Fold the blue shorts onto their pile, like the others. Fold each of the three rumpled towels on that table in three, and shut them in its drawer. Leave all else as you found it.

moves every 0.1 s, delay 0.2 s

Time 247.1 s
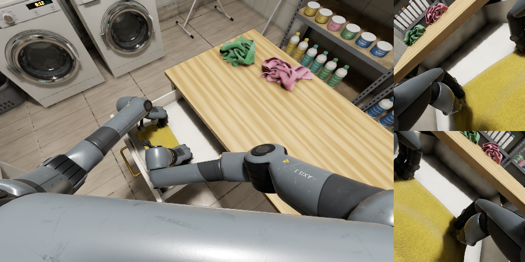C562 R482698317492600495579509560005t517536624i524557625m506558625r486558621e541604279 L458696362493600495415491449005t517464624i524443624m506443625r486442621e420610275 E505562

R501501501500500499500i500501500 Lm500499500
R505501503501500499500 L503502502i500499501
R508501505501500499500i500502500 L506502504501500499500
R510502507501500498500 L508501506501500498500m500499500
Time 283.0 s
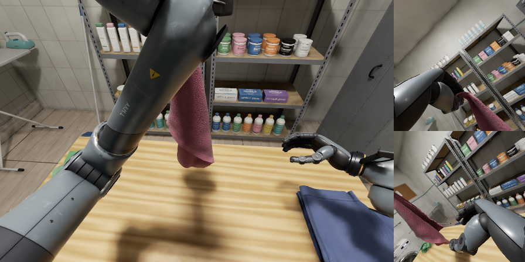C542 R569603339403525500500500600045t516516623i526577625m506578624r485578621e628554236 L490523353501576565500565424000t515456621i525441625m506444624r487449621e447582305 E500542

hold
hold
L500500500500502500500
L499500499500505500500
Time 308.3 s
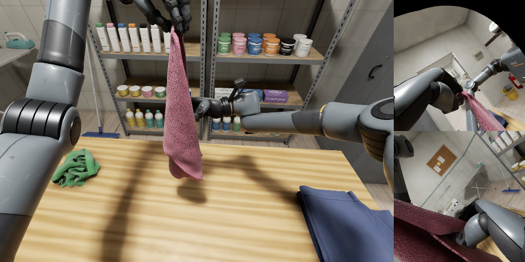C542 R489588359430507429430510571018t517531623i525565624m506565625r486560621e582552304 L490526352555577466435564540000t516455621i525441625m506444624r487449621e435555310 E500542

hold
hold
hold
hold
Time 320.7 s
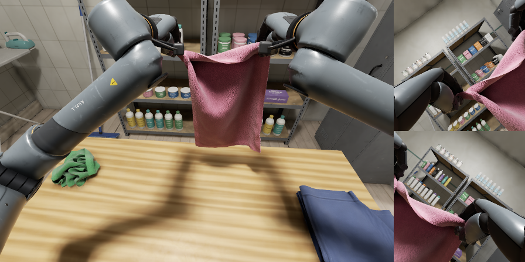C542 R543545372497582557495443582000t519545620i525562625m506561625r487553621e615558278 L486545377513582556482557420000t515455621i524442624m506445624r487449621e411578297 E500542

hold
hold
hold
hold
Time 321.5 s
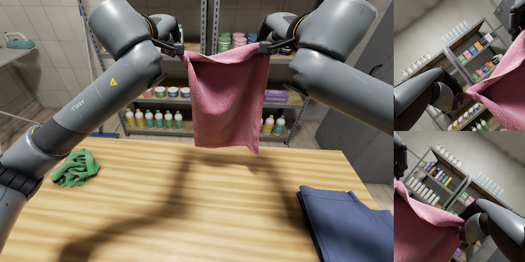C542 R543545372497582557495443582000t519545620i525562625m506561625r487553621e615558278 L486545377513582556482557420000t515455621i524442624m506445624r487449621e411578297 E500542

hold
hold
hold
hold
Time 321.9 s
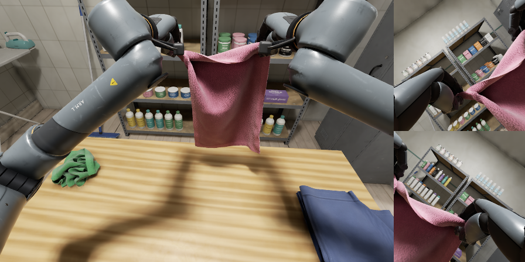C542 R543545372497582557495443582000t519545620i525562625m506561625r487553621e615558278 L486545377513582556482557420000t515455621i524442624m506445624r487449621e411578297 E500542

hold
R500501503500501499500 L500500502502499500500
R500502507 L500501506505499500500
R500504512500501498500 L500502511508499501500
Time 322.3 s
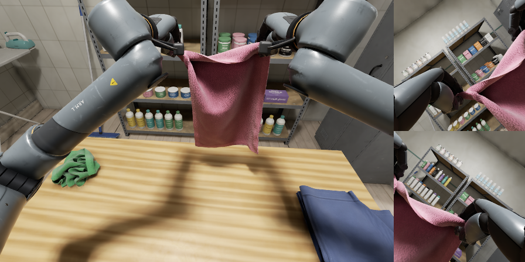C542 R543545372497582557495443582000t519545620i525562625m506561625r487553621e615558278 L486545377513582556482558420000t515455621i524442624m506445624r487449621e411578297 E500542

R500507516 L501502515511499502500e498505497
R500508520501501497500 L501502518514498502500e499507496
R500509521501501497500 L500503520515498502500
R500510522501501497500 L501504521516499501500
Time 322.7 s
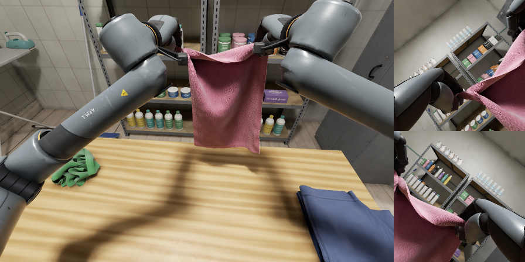C542 R544548378500582557495443582000t519545620i525562625m506561625r487553621e613559280 L486545383510573567482568429000t515455621i524442625m506445624r487449621e411579296 E500542

R500512522500501497500 L501504521516499501500
R500512522 L501506521514499501500
R501513523 L500508521513500500500
R501514523 L500511521512500499500e510516496
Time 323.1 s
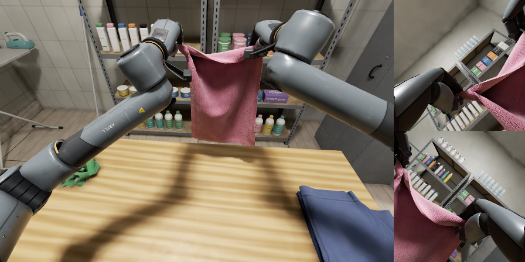C542 R544553388505582557493443582000t519545620i525562625m506561625r487553621e609561285 L486546392507556582482582446000t514455621i524442625m506445624r487449621e413585295 E500542

R501514522 L500513521512500499500e513517496
R501515520 L500515520512500499500e516519495
R500517519 L500517518512500499500e518520495
R501516516 L500518515510500499500
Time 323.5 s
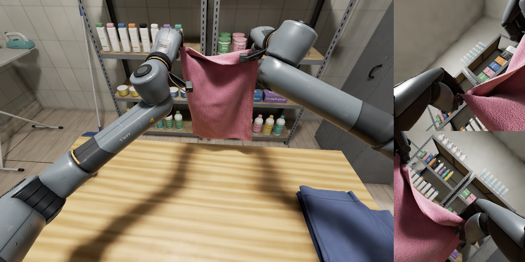C542 R545559398505582557493443582000t519545620i525562625m506561625r487553621e604564289 L486551402507540591483591461000t514455621i524442625m506445624r487449621e418592293 E500542

R500515513 L500517512508500500500
R500511509 L500514509506500500500
R500508505e499501500 L500510505504500500500
R500504502 L500504502
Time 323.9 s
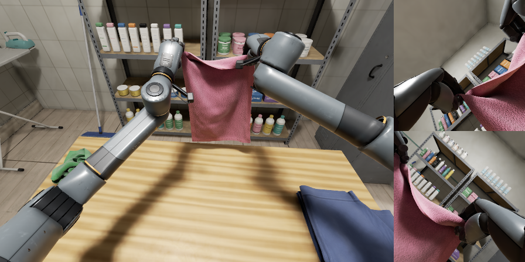C543 R545566405505582557493443582000t519545620i525562625m506561625r487553621e601567291 L486557409507527596484595474000t514455621i524442625m506445624r487449621e425598291 E500542

L500500500501501500500
L500499499
hold
hold
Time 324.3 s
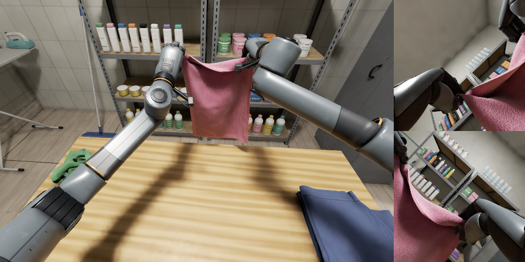C542 R545568406504582557493443582000t519545620i525562625m506561625r487553621e601568292 L486559410508524597484596477000t514455621i524442625m506445624r487449621e426599291 E500542

hold
hold
hold
hold
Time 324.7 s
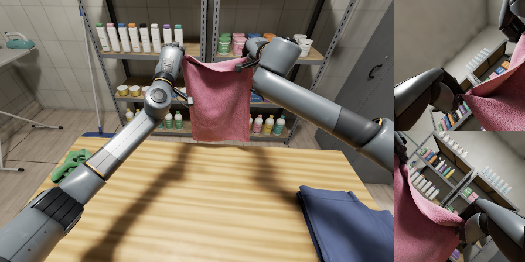C543 R545568406504582557493443582000t519545620i525562625m506561625r487553621e601568292 L486559410508524597484596477000t514455621i524442625m506445624r487449621e425599291 E500542

hold
hold
hold
hold
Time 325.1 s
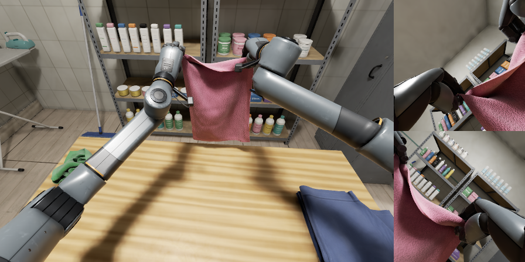C542 R545568406504582557493443582000t519545620i525562625m506561625r487553621e601568292 L486559410508524597484596477000t514455621i524442625m506445624r487449621e425599291 E500542

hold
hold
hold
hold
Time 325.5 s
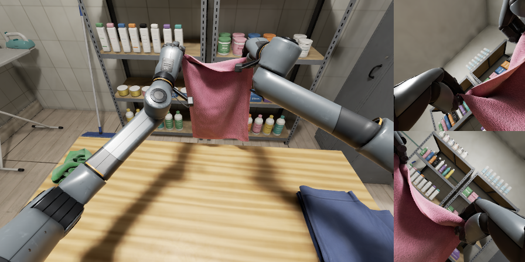C542 R545568406504582557493443582000t519545620i525562625m506561625r487553621e601568292 L486559410508524597484596477000t514455621i524442625m506445624r487449621e425599291 E500542

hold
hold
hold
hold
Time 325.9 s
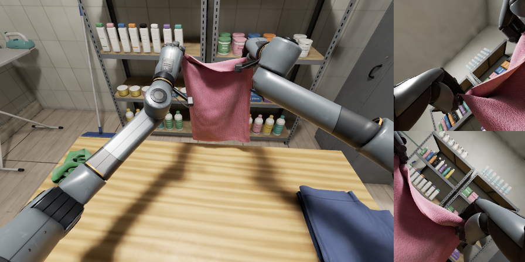C542 R545568406504582557493443582000t519545620i525562625m506561625r487553621e601568292 L486559410508524597484596477000t514455621i524442625m506445624r487449621e425599291 E500542

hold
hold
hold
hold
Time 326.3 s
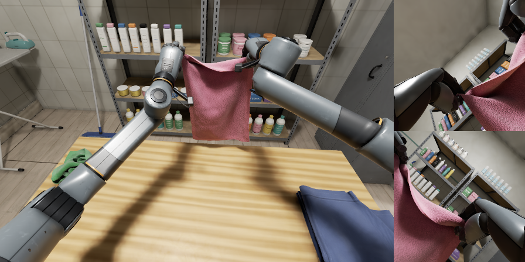C542 R545568406504582557493443582000t519545620i525562625m506561625r487553621e601568292 L486559410508524597484596477000t514455621i524442625m506445624r487449621e425599291 E500542

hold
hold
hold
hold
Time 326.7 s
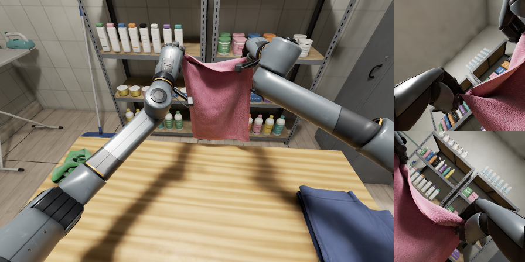C542 R545568406504582557493443582000t519545620i525562625m506561625r487553621e601568292 L486559410508524597484596477000t514455621i524442625m506445624r487449621e425599291 E500542

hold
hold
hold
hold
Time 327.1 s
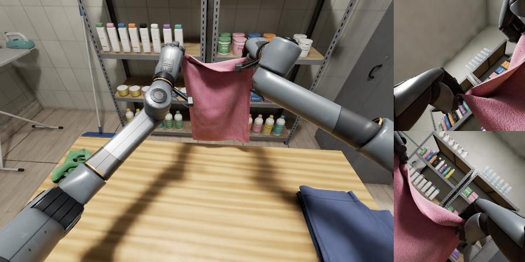C542 R545568406504582557493443582000t519545620i525562625m506561625r487553621e601568292 L486559410508524597484596477000t514455621i524442625m506445624r487449621e425599291 E500542

R500505499
R500510499 L499501499
R500517499 L498503499
R501522498500499500500 L498507497500499500500
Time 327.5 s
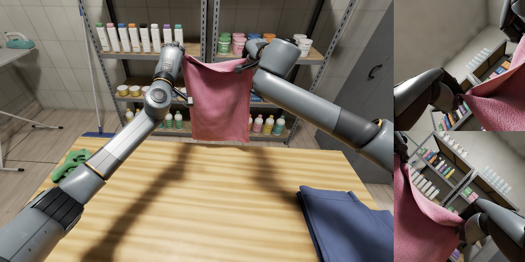C542 R545569406505582557493443582000t519545620i525562625m506561625r487553621e601568292 L486559410508524597484596477000t514455621i524442625m506445624r487449621e425599291 E500542

R500527494 L499516494
R500529490 L500525489
R499528485 L499527485
R498526481e508511488 L498526481
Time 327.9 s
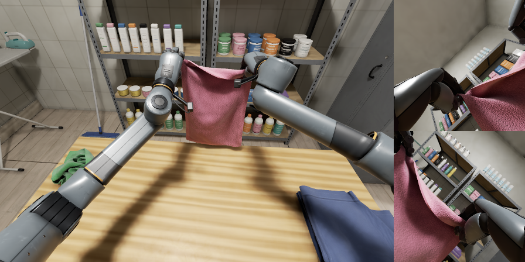C543 R545579404504582557493443582000t519545620i525562625m506561625r487553621e602573289 L486565408507524597485596477000t514455621i524442625m506445624r487449621e425601289 E500542

R498524478 L498524478
R498522476 L498522476
R498522475 L498521475
R499522476 L499521475
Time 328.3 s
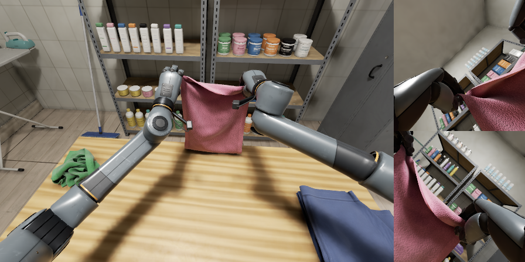C543 R544590395504582557492443582000t519545620i525562625m506561625r487553621e605579283 L485576400507524597485596477000t514455621i524442625m506445624r487449621e421606282 E500542

R499521477499500499500 L499522475499500501500
R498521477498500500500e507506487 L498521475
R498521477e507505486 L498520475
R498521477499500500500 L498520475
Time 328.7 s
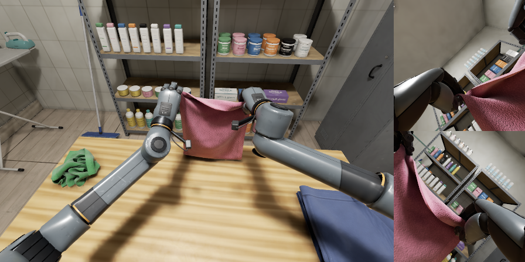C542 R543600385504582557492444582000t519545620i525562625m506561625r487553621e608584276 L484585389507525597484596476000t514455621i524442625m506445624r487449621e416611273 E500542

R499521476 L498521475499500500500
R499520476498500500500 L498521475
R498520477 L498520474499500500500
R498520477 L498520474
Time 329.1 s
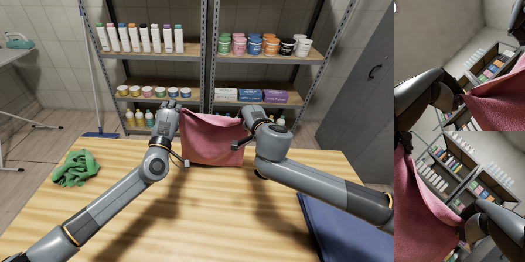C542 R543609374504583555492445583000t519545620i525562625m506561625r487553621e611587270 L483595378507526596484596475000t514455621i524442625m506445624r487449621e412614264 E500542

R498520476499500500500e505505486 L498519474499500500500
R498519476498500500500e505503487 L498519474
R498519476498500500500e503505487 L499519474499500500500
R498520476498500500500e503505486 L499519474499500500500
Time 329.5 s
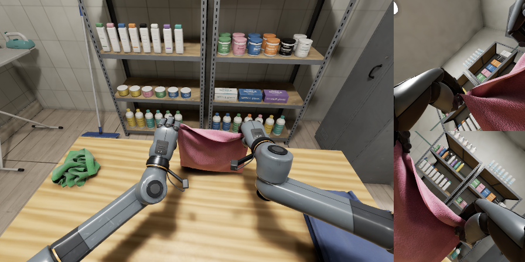C542 R542618364504584554493447584000t519545620i525562625m506561625r487553621e613590263 L482603367507527596484595474000t514455621i524442625m506445624r487449621e408616255 E500542

R498520476498500500500 L498519474498500500500
R498519475497500500500 L498519474
R499519475 L498519474499500500500
R498519476498500500500 L498519473499500500500
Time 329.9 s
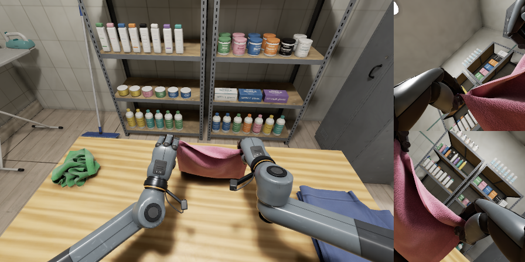C542 R541627353504586551493449586000t519545620i525562625m506561625r487553621e615592257 L481612355507529595484595472000t514455621i524442625m506445624r487449621e405616246 E500542

R498519476497500500500 L498518473498500500500
R498519475e502502487 L498519474
R498518475498500500500 L498518474499500500500
R498518475497500500500 L498518473
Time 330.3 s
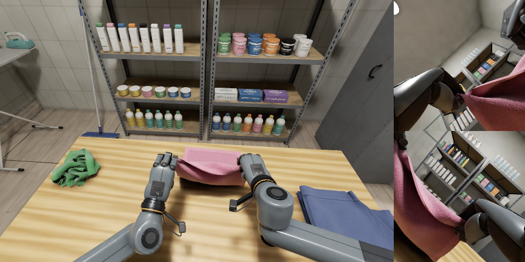C542 R540635342504588548493452588000t519545620i525562625m506561625r487553621e615595250 L480620344507531595484594470000t514455621i524442625m506445624r487449621e402616238 E500542

R498518475 L498517473498500500500
R498517476498500500500 L498517473
R498517476497500500500 L498517473498500500500
R498516476497500500500e502500489 L498517473497500500500
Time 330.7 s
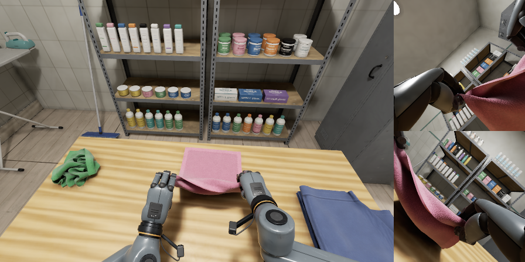C542 R539643331504589546493455589000t519545620i525562625m506561625r487553621e616596244 L479628332507533594484593468000t514455621i524442625m506445624r487449621e400614231 E500542

R498516476497500500500e502499490 L498517472496500501500
R498515476497500500500 L498516472495500501500
R498515476497500501500 L498515472495500500500
R498514477497500501500 L498515472495500500500
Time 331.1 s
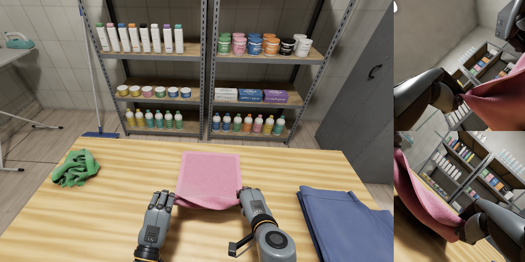C543 R538650320504591542493459591000t519545621i525562625m506561625r487553621e616597238 L478636320507538592483592464000t514455621i524442625m506445624r487449621e398612224 E500542

R499514477497500500500 L498516472495500500500
R499514477497500500500 L498515473495500500500
R498512479497500500500 L499514475495500501500
R498510482497500500500e501499495 L498511478496500501500
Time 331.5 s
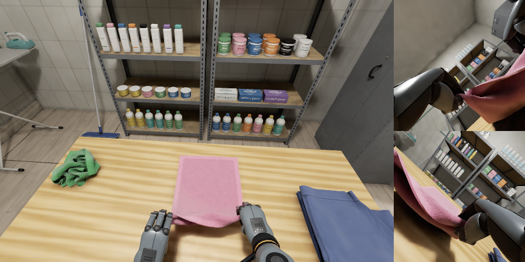C542 R537656310503593538494463592000t519545621i525562625m506560625r487553621e616597233 L477643308507545589483589457000t514455621i524442625m506445624r487449621e396609218 E500542

R499507487 L498508483497500500500
R500505492499500500500 L499506489498500500500
R500503495 L500503495
L500501498
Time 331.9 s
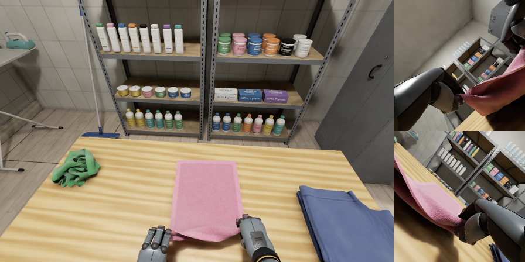C542 R537660303503594535494465594000t519545621i525562625m506560625r487553621e616597230 L477648299507549587482586452000t514455621i524442625m506445624r487449621e395607213 E500542

R500500500 L500500500
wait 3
E498504
E495523
E491547
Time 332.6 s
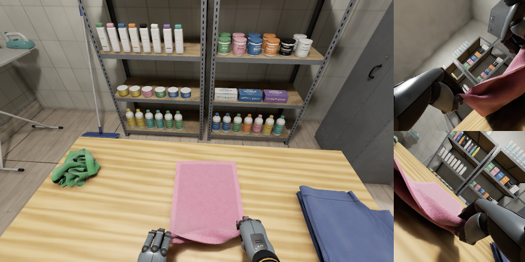C542 R537661302503594534494466594000t519545621i525562625m506560625r487553621e616597229 L477649298506550586482586452000t514455621i524442625m506445624r487449621e395607213 E500542

E488563
E489556
hold
hold
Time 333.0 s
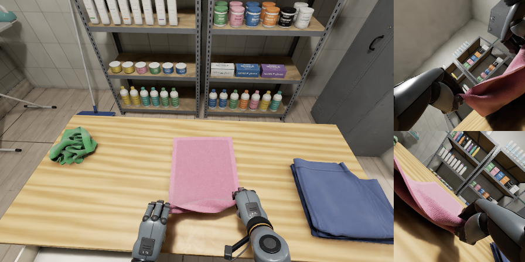C551 R534657305502594535491466593000t519545621i525562625m506560625r487553621e616594234 L474645299504550587484586451000t514455621i524442625m506445624r487449621e396603211 E498551

hold
hold
hold
hold
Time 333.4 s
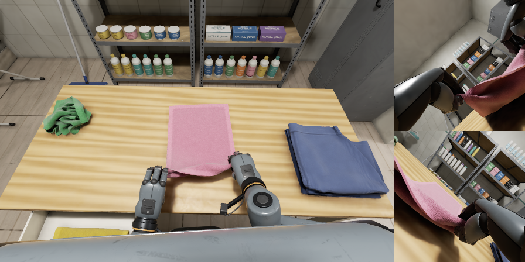C558 R533655307501594535488466593000t519545621i525562625m506560625r487553621e616592239 L473643300502550587485586451000t514455621i524442625m506445624r487449621e396601210 E497558

hold
R500499503498500500500 L500498504
R501498508496500500500 L501496508499500500500
R501496513493500500500 L502495514498501500500
R502495516490500500500 L502494518497501500500
R502496519488500500500 L501494522497500500500
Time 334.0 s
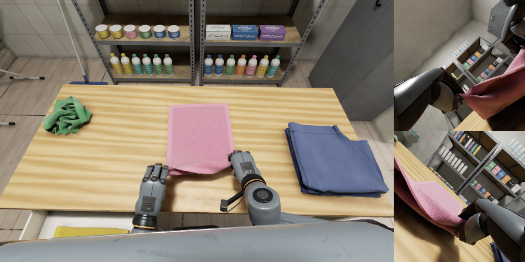C558 R533655309501595532488468594000t519545621i525562625m506560625r487553621e616591240 L473642302501550586485586451000t514455621i524442625m506445624r487449621e396601211 E497558

R501496520488500501500 L501495525497500500500m500508496
R501497520488500500500 L501497527497500500500
R500499519487499500500e499495526 L500500526497500500500
R499501519487499501500t502521490e498495526 L499502526496500500500
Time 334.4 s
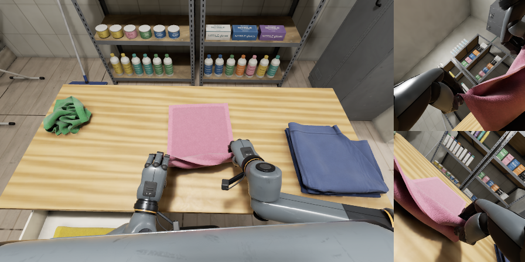C558 R533653315500598518489482598000t519545621i525562625m506560625r487553621e616590247 L473640309502553585485584447000t514455621i524442625m506444624r487449621e397603214 E497558

R500503518488500500500e496496524 L500504526496500500500
R500504516488500500500 L500505526496500500500
R500504516488500500500m500489495 L499507526495500500500
R500505516488500500500 L499508525495500500500
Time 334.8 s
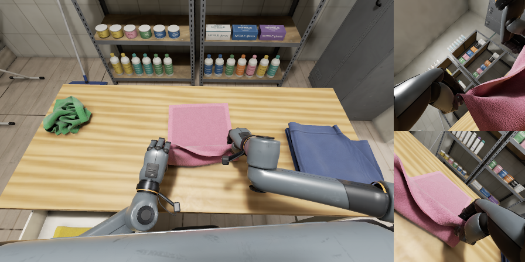C558 R533654324500600497488503599000t519544621i525561625m506560625r487553621e615588258 L474641322502559581485580442000t514455621i524442625m506444624r487449621e399606219 E497558

R500506515489500500500 L499509524495500500500
R500507514489500500500 L500512523494500500500
R500508514489500500500 L499515522494500500500
R499509513489500501500 L499516521494500500500
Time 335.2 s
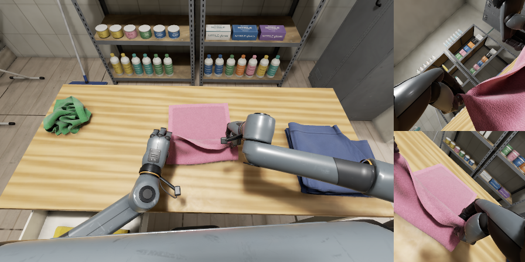C558 R533656330500598479488521597000t519544621i525561625m506559625r487553621e612588267 L473645333502564577484576437000t514455621i524442625m506444624r487449621e403610224 E497558

R500510512489501501500i498481493 L500517520494500500500
R500510512490500500500 L500518518493500500500
R499510511490500500500 L499519516492500500500
R499510509492500500500t502523489r500499500 L499519513493500500500
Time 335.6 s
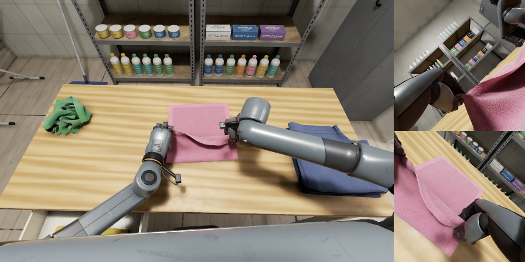C558 R533660335499593463488537592000t519543622i525561625m506559625r487553621e607588275 L473652343502571570484570430000t514455621i524442624m506444624r487449621e407613231 E497558

R500509508494500500500 L500517510494500501500
R500507505495500500500 L500513506495500501500
R500505503497500500500 L500509503497500500500
R500503501 L500505501
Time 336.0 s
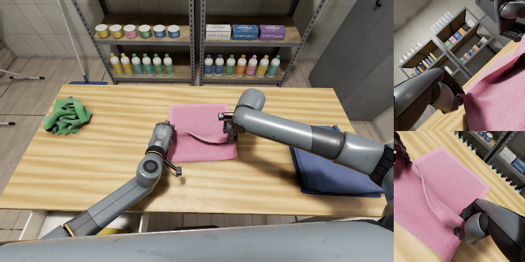C558 R533664338499588452488547587000t519543622i525560625m506559625r487553621e602589280 L473659348502577563484563424000t514455621i524442624m506444624r487449621e411615235 E497558

hold
R500500500500500500500
hold
Rt502521490i499483493m500491496
R500499500501500500500t501515494i499487495m500493497
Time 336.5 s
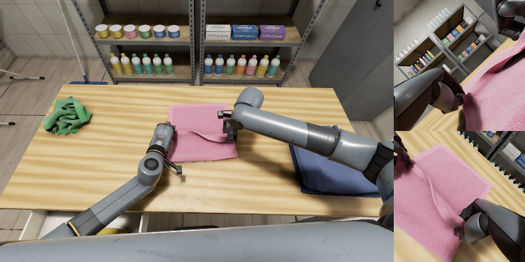C558 R533666340499586448488551585000t519543622i525560625m506559625r487552621e600590282 L473663350502580560484560421000t514455621i524442624m506444624r487449621e412616236 E497558

R500499500502501500500t500513495i499488496
R501500500503501499500t500508497i499490497m500495498r500502500
R501500500504502499500t499499500i500496499m500498499r500505500
R500499500504502499500t498491501i500501499m500502499r499507500
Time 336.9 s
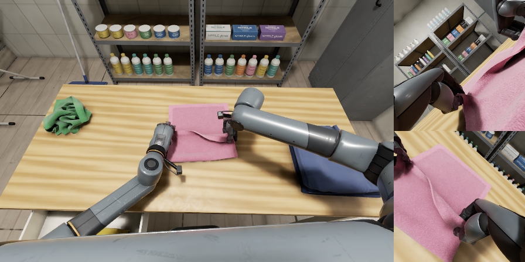C558 R533665340498586450488550586001t519542622i525560625m506559625r487552621e601590281 L473663350502580560484560421000t514455621i524442624m506444624r487449621e412616236 E497558

R500499501505502499500i500500499m500501499r499506500
R500500502507501499500t498489501i500503499m500504499r499507500
R500500501508500499500t499494501i500502500m500503500r500504500
R500500501509500500500t500496500i500504500m500504500r500504500
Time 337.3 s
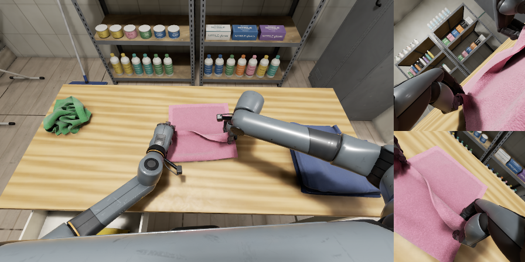C558 R533665340499590457492543590009t517534623i525560624m506560624r486559621e602590280 L473663350502580560484560421000t514455621i524442624m506444624r487449621e412616236 E497558

R500500502509500500500t500498500m500503501r500503500
R499500503509500500500t501498500i500503501m500503501r500503500e504500495
R499500503509500500500t500498500i500503500m500503500r500503500
R500500503508500500500t500497500i500503500r500503500
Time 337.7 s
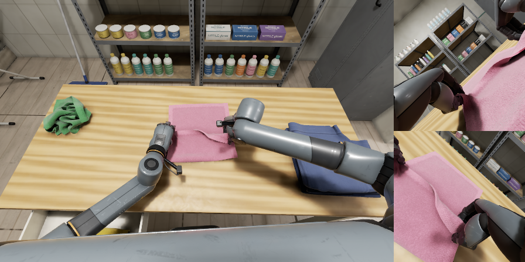C558 R533666342499595469492531595018t516529623i525564624m506564625r486564621e603591276 L473663350502580560484560421000t514455621i524442624m506444624r487449621e411616236 E497558

R500501503508500500500t500498500
R500501504509500500500t500497500i500503500m500503500r500503500
R499500504509500500500
R499500505508500500500t500497500i500503500m500503500r500503500
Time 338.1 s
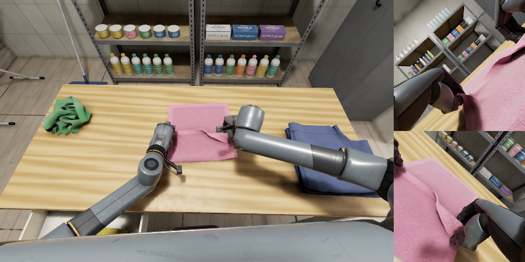C558 R533666344500598482492518598024t517527624i525567624m506567624r486567621e605592274 L473663350502580560484560421000t514455621i524442624m506444624r487449621e411616236 E497558

R500500507508500500500m500502500
R500501509509500500500t500497500i500502500m500502500r500503500
R500501511508500500500i500502500m500502500
R499500512507500500500t500498500m500502500
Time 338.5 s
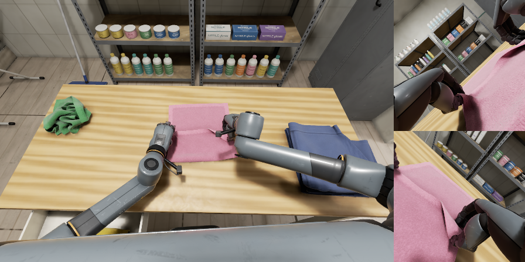C558 R533666346500600493492507599029t517524624i526570625m506570624r485570621e605594271 L473663350502580560484560421000t514455621i524442624m506444624r487449621e411616236 E497558

R500500512505500500500
R500500513503500500500
R500500514
R499500513501500500500
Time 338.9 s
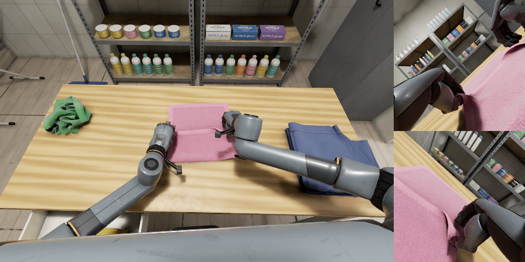C558 R533666352500600503492497600034t517522624i526572625m506572624r485572621e603596270 L473663350502580560484560421000t514455621i524442624m506444624r487449621e411616236 E497558

R499499513
R499499513501500500500e496498508
R500500513e496498508
R500500512501501500500e495500507
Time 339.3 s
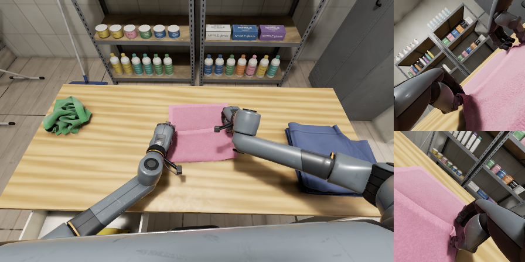C558 R533666358500600505492495600034t516522624i526572625m506572624r485572621e601597273 L473663350502580560484560421000t514455621i524442624m506444624r487449621e411616236 E497558

R500500512
R499499512501500500500
R499498511t501499500i500501500r500501500
R500495511499500500500t500499500
